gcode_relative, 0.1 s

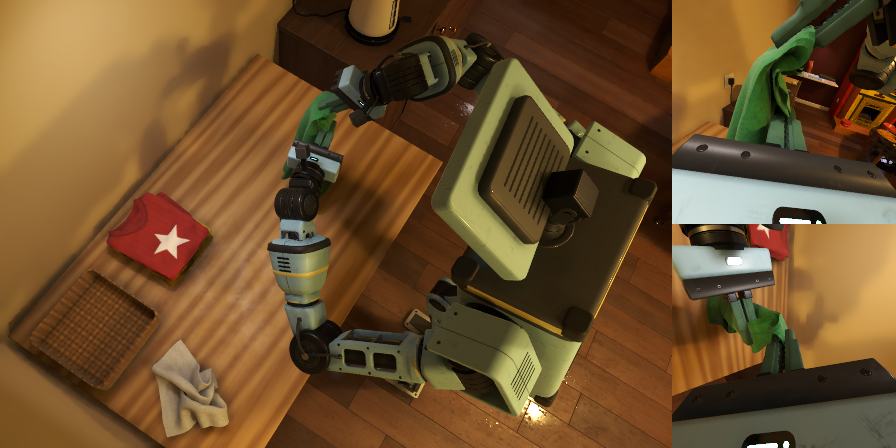R 565 -9 457, 62 22 -75, 71 26 66, 5. L 554 -20 378, 25 -97 -3, -97 -25 1, 3. Base. Camera 265 567 1412, 13 -36 -92, -82 -56 10

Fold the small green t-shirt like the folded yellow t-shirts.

T1 G91 G1 X0.0 Y0.0 Z0.0 A0.0 B0.0 C0.0 S2.6
T2 G91 G1 X0.0 Y0.0 Z0.0 A0.0 B0.0 C0.0 S0.0
